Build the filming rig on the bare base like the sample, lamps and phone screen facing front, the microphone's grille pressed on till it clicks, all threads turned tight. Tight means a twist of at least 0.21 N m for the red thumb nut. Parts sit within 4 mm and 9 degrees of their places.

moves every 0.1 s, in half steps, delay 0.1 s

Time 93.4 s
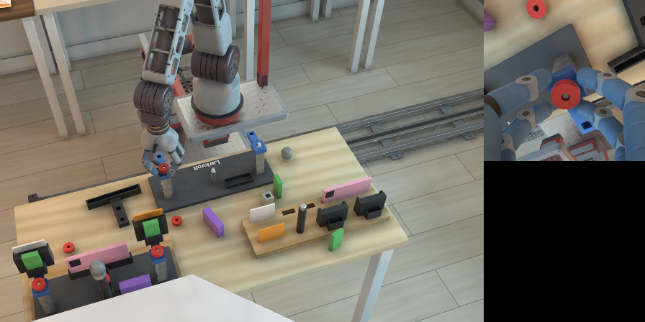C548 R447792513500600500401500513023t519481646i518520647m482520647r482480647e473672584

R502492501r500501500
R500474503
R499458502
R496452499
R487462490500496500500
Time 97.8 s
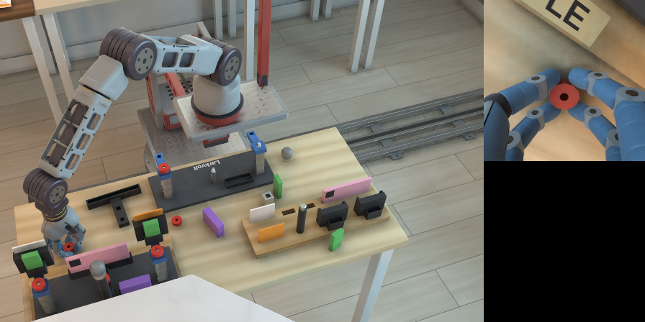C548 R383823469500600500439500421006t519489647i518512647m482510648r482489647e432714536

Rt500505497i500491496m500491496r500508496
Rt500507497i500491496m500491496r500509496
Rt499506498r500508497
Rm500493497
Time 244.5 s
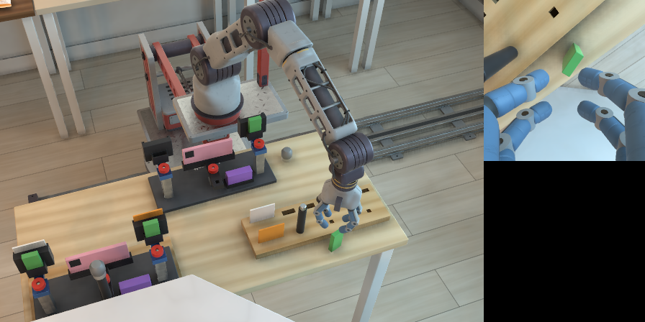C548 R559795466500600500594500467027t518478646i518521646m482521646r482479647e517698544

hold
hold
hold
R506506505500516500500
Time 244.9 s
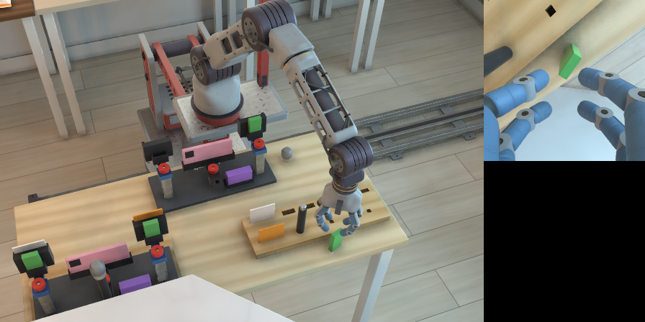C548 R560796466500600500595500467027t518478646i518521646m482521646r482479647e518699543

R511512509500536500500
R514524511500560500500
R513532510500576500500
R509542507501570498500
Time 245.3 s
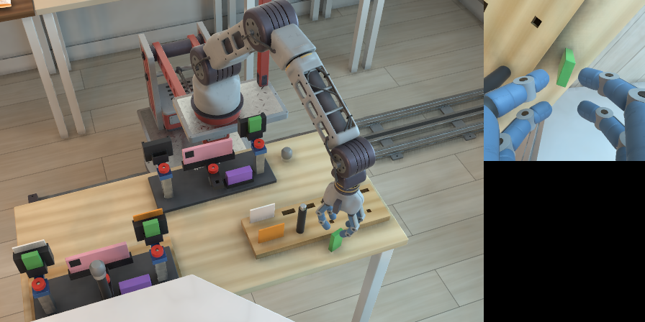C548 R562800467500600500577500436027t518478646i518521646m482521646r482479647e519700543

R505544504501552498500
R500538500498528499500
R500530500
R500516500
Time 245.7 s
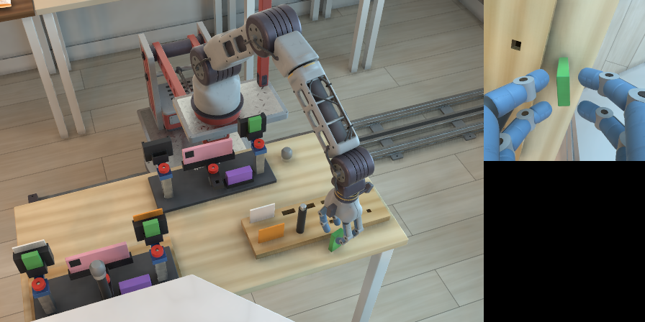C548 R562808468500600500559500419027t518478646i518521646m482521646r482479647e520702542

hold
hold
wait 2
Rt500502500i500497500m500497500r500504500
Rt500504500i500495500m500496500r500505500
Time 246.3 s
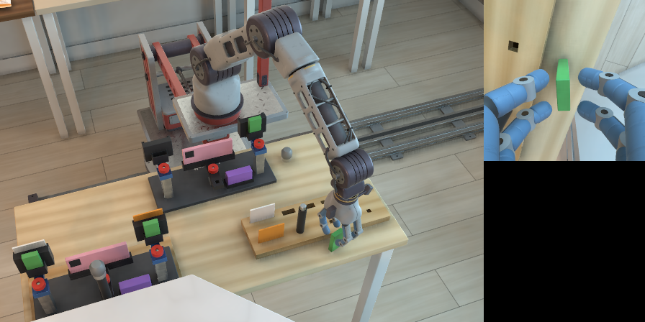C548 R562809468501600500559500419026t518479646i518521646m482521646r482479647e521702541

Rm500496500r500505500
Rt500504500i500495500m500496500r500505500
Rt500504500i500495500m500496500r500505500
Rt500504501i500495500m500496500r500505500
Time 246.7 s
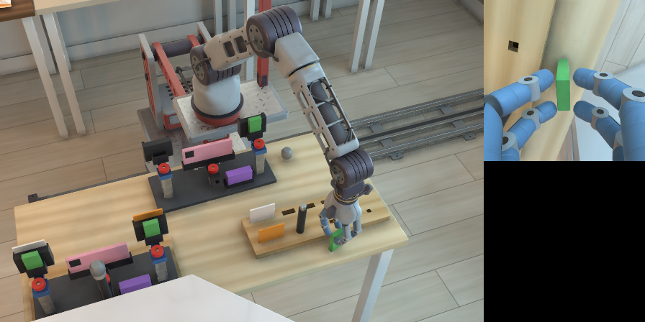C548 R562809468501600500559500419016t518483646i518516647m482516646r482485647e521702541

Rt500504501i500495500m500496500r500506500
Rt500504500i500495500m500496500r500503500
Rt500503499i500495498m500496499r500505498
Rt500507497i500489495m500489496r500511495
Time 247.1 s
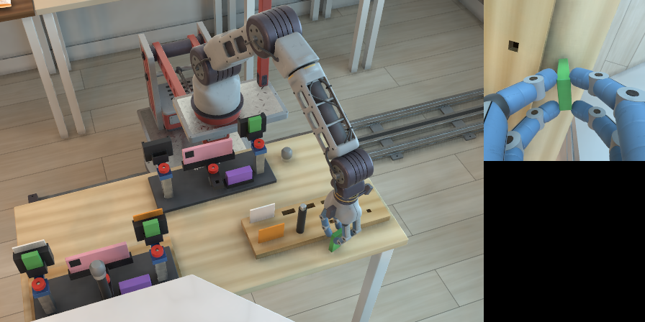C548 R562808468501600500559500419010t518486647i518512647m482514647r482488647e521702541

Rt500511494i500483491m500484492r500517491
Ri500484492m500484492
Rr500516493
Ri500485493
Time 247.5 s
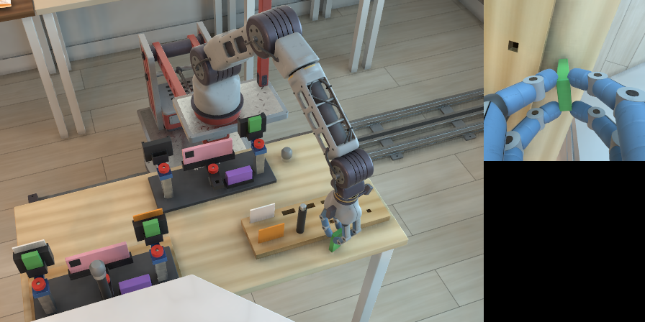C548 R562809468501600500559500419008t518487646i518511646m482513646r482489646e521702541

hold
hold
R500480500
R500456500
R496420502500502500500
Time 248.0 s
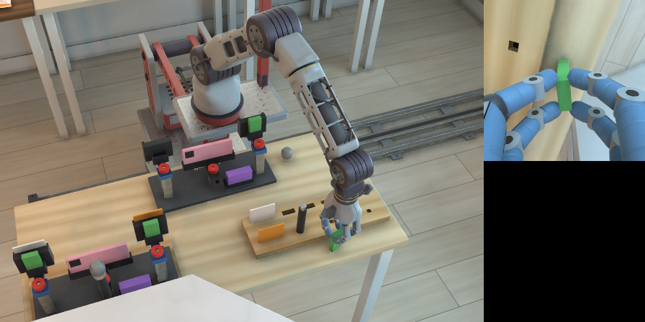C548 R563806468501600500559499419008t518487646i518511646m482513646r482489646e520701542

R489400504500504500500
R481386508500506500500
R472394513500506500500
R458404518502506501500
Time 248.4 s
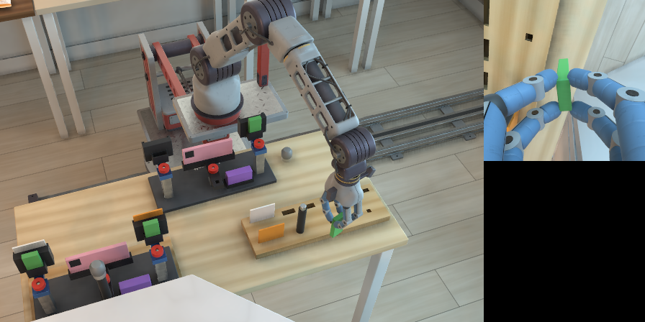C548 R560787469501600500557499418008t518487646i518511646m482513646r482489646e515693549

R446414523502506501500
R432428528501508498500
R422440537501508498500
R406456540500508500500
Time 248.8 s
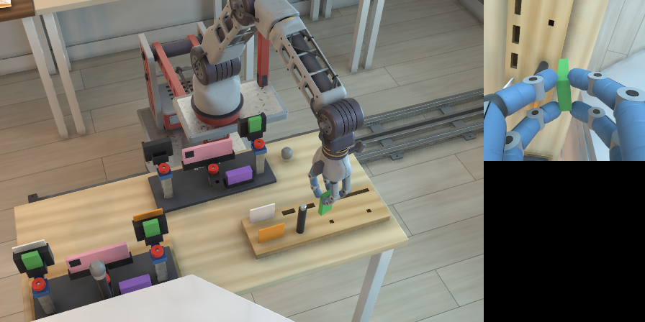C548 R548770474502600500553499415008t518487646i518511646m482513646r482489646e506684558

R397468546502508501500
R387480548502510501500
R382488552500510500500
R379492552500510500500
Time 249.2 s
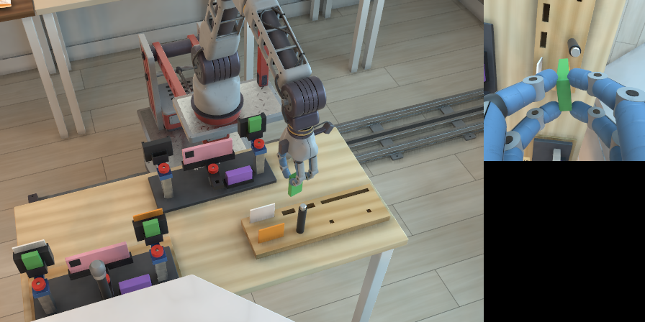C548 R527764483501600500547499412008t518487646i518511646m482513646r482489646e494676572

R378494554500510500500
R381496553502510501500
R379494555502510501500
R378496554502510501500
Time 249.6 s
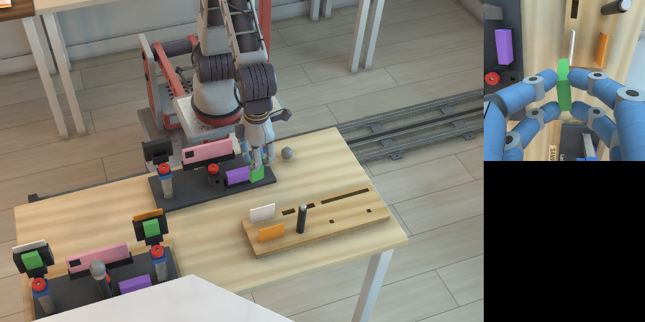C548 R503763494502600500541499409008t518487646i518511646m482513646r482489646e485671585

R378494554502510501500
R379496552502508501500
R379494552502508501500
R378496554502508501500
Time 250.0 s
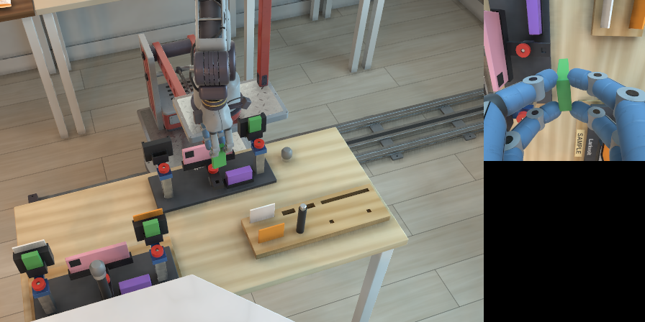C548 R482762504503600500536499407008t518487646i518511646m482513646r482489646e481670594

R381494553502508501500
R383496550502506501500
R390496548500506503500
R409496540
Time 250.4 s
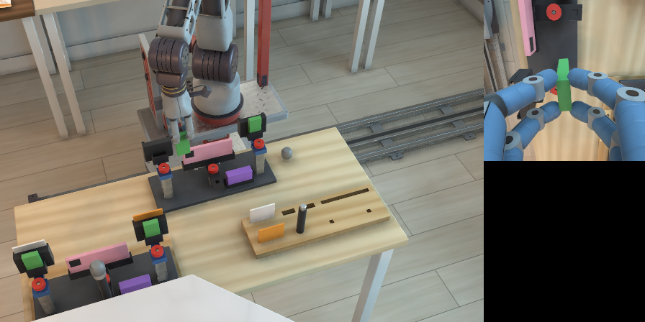C548 R458761515503600500531499405008t518487646i518511646m482513646r482489646e480669602

R431498529502502501500
R460518514
R483538505
R498544499
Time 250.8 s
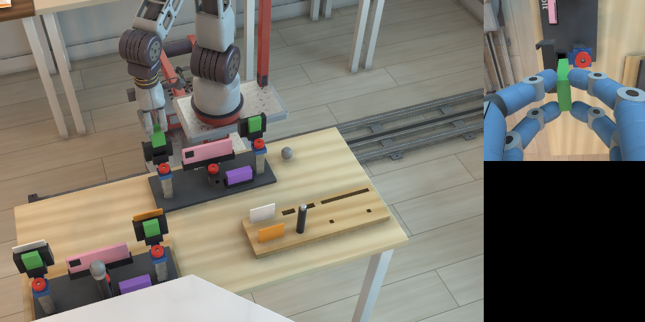C548 R443763521503600500529499404008t518487646i518511646m482513646r482489646e479669602

R500534500499500502500
R500518500
hold
hold
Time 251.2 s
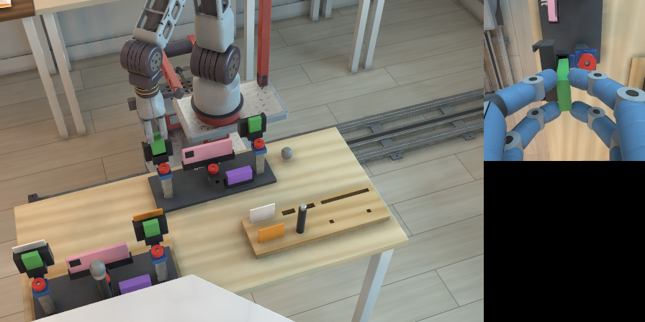C548 R443769522502600500529499404008t518487646i518511646m482513646r482489646e478669601

hold
R503500500500502503500
R504502501501504506500
R506506502501502506500
R503510502
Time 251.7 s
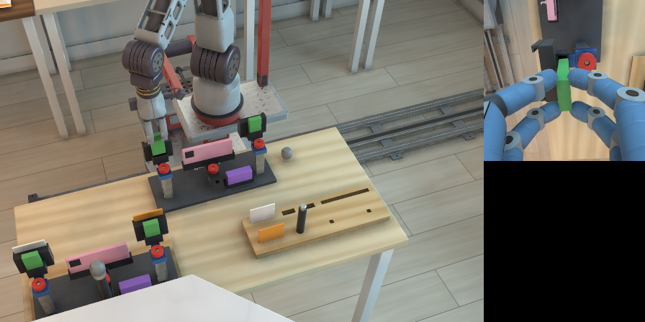C548 R443769522500600500527500404008t518487646i518511646m482513646r482489646e479669601

R502512501502500501500
R500512500
R500508500
R500504500
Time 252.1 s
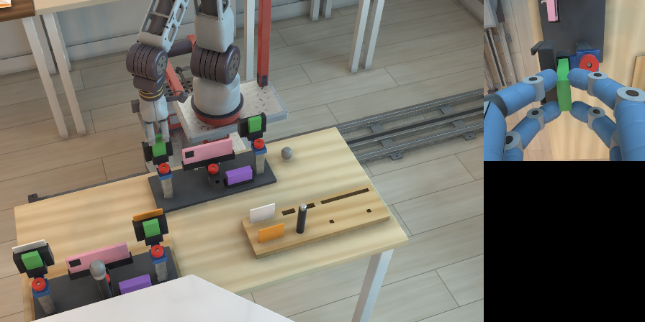C548 R444772522499600501527501404008t518487646i518511646m482513646r482489646e478669600

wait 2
Ri500486494m500485494
R500502500
R499514502
R499526502
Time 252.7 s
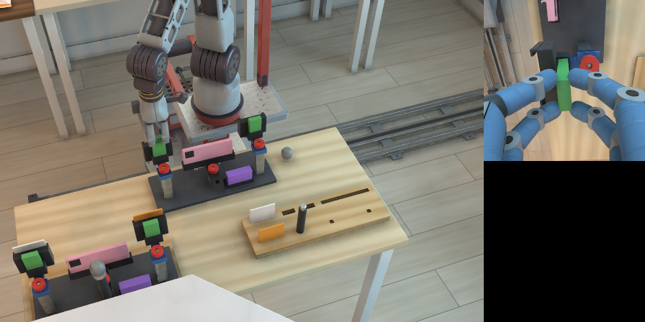C548 R444772522499600501527501404008t518487646i518511646m482513646r482489646e478669600

R502526501
R502518501
R500508500
hold
